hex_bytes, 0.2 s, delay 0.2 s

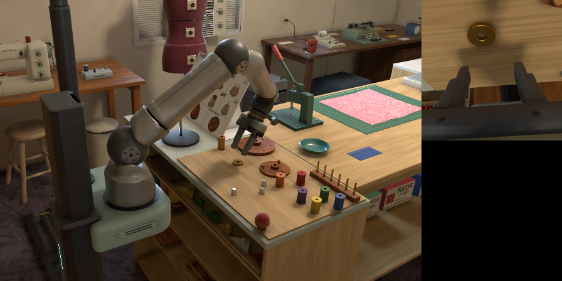R 123 710 1401, -42 87 -26, 52 0 -85, 54. Base. Camera 786, 1 44 90, 100 -3 0

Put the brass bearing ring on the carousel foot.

80080080080080080081D800800800
